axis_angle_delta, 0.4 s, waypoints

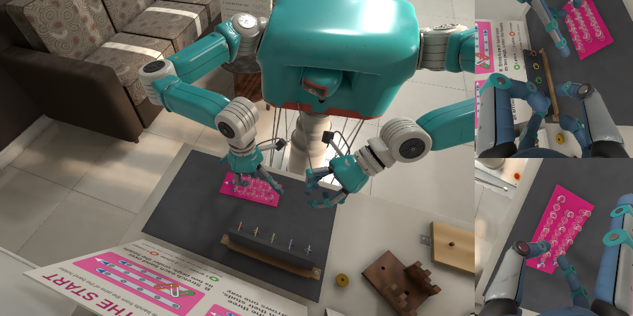R 474 -161 60, 0 9 -100, 94 -34 -3, 17, tips 0 -15 123, 93 0 111, 0 15 123, -93 0 111. L 525 -5 117, 38 -66 -65, -93 -28 -25, 14, tips 0 13 121, 19 0 91, 0 -15 124, -19 0 91. Base. Camera 831 -58 649, -56 -21 -80, -27 96 -6

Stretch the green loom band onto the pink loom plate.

right position: 0.0 -1.3 0.7; rotation: 0.31 0.13 -0.94 23.6; gripper: 1.7; thumb: 0.0 -0.1 0.0; index: 0.3 0.0 -0.3; middle: 0.0 -0.1 0.0; ring: -0.3 0.0 -0.3
left position: 4.8 -3.0 -2.5; rotation: 0.20 -0.85 0.48 16.2; gripper: 1.4; thumb: 0.0 -0.1 -0.1; index: 0.0 0.0 0.0; middle: 0.0 0.1 -0.1; ring: 0.0 0.0 0.0
base: 0.0 0.0 0.0
